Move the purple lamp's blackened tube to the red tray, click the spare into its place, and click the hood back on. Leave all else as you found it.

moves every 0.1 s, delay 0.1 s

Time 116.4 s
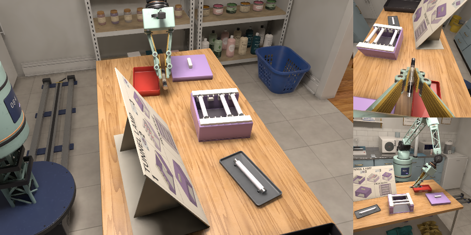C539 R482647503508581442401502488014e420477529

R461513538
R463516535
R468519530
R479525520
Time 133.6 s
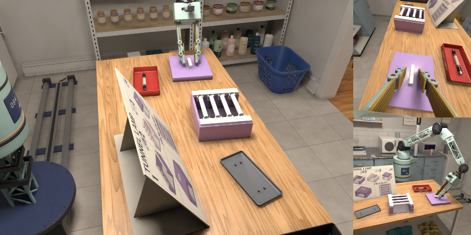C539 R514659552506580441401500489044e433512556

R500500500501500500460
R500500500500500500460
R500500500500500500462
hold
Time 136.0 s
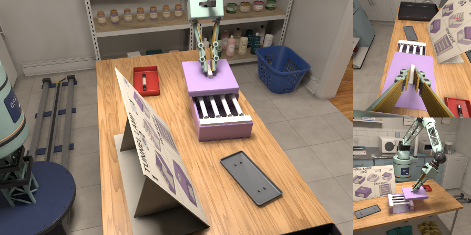C539 R529632482507583445400502490015e435487509

R512498445
R511501448
R510504453500499499500
R507508467
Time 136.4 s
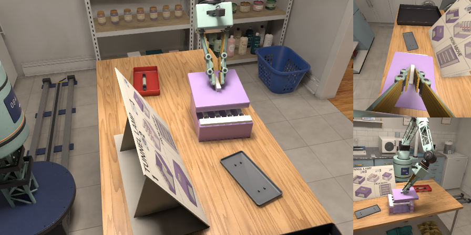C539 R534632461508583445401503490015e437487496

R505510481
R502508493
hold
hold
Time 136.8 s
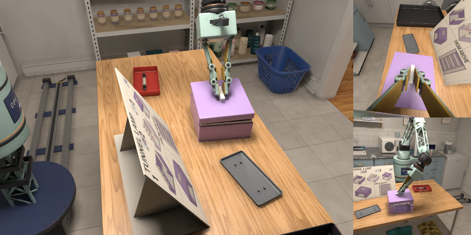C539 R535635455509583445401504489015e438488494

hold
hold
R500502501
R500504501
R500506500
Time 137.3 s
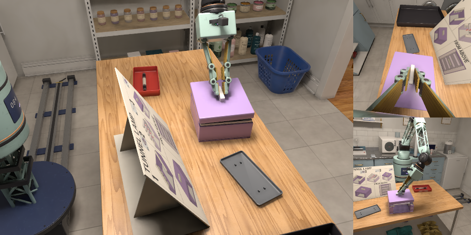C539 R535636456509583445401504489015e439489494

R500506500
R500504502
R500501504
R500500504498500500500
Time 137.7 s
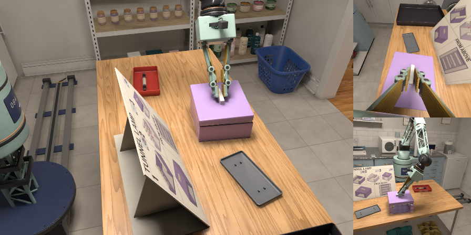C539 R535638456509583445401504489015e439490494

R500502502497500500500
R501503502497500500500
R501502501
hold
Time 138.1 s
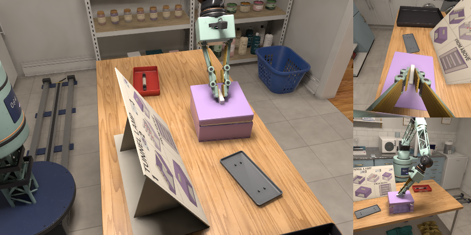C539 R535639457509581442401504489015e441492497

R502500500500500500500
R502501500500500501500
R502503501500500502500
R501503500500500502500
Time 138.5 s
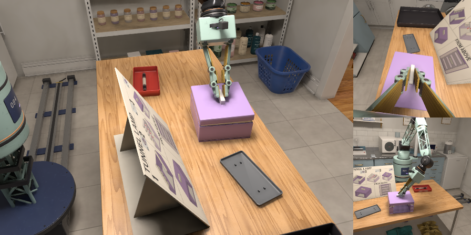C539 R536640457508581442401502489015e442493497

R501503500500500502500
R500503500
R500505501500500500500
R499505501
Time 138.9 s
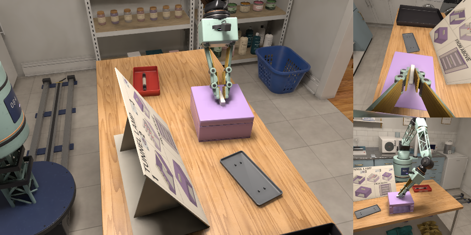C539 R536641457506581441401500490015e443495497

R500508500
R500510500
R500512500
R501500500
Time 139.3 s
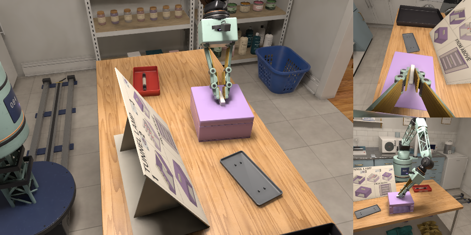C539 R536641457506580441401500490015e443495497

hold
hold
R500500501
hold
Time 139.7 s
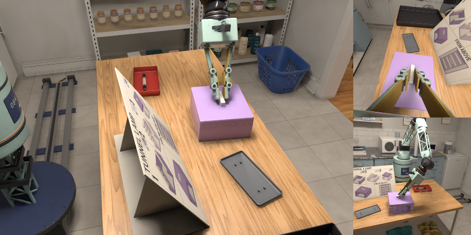C539 R536641457506580441401500490015e443495497

hold
R500500501501500500530
hold
hold
hold
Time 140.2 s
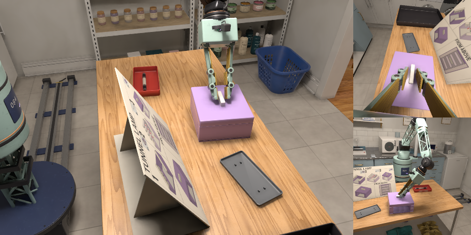C539 R536641457506581441401500490044e443495497

hold
hold
R500498500
R500490500
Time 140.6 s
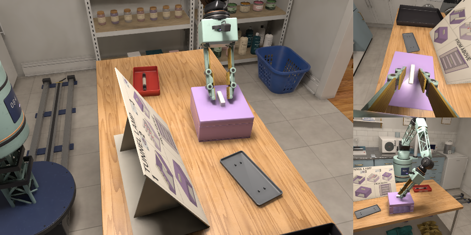C539 R536641457506581441401500490045e443495497

R500479501
R499467504
R499460510500500500540
R498455517500500500540
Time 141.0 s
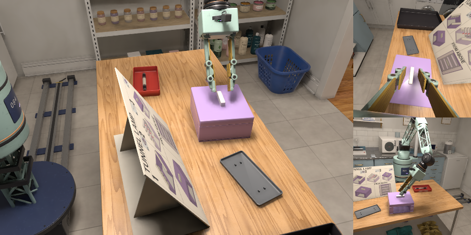C539 R536629459507581442401500489045e438488497

R498453523500500501540
R497454526499500501540
R497456528499501501540
R497460527499501501540
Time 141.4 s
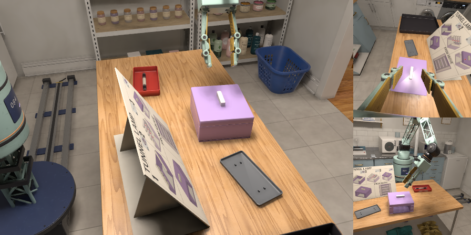C539 R535610469507581442401501489084e430479502

R498465524500501501540
R499475518500501501540
R499483513499500501540
R500493507499500500540
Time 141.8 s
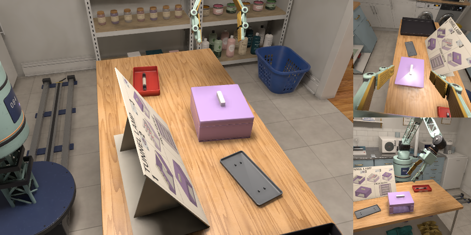C539 R534598477507581442401500489141e426476506

R499498501500501500535
hold
hold
hold
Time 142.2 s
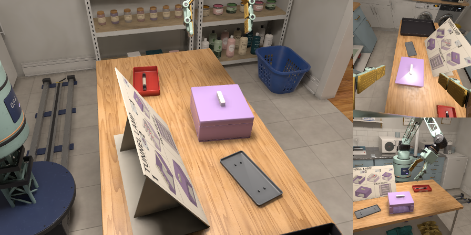C539 R534598478506581442401500490176e426476506

hold
hold
hold
hold
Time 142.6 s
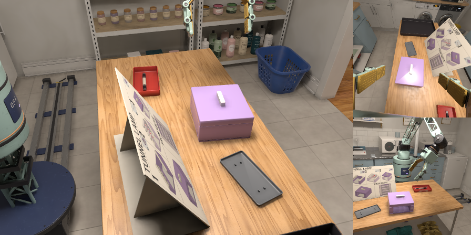C539 R534598478506581442401500490176e426476506

hold
hold
hold
hold
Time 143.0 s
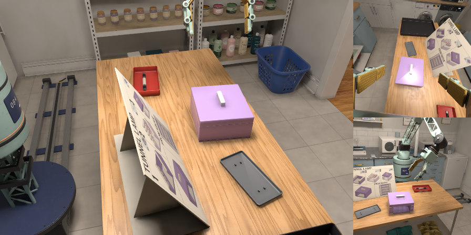C539 R534598478506581442401500490176e426476506

done
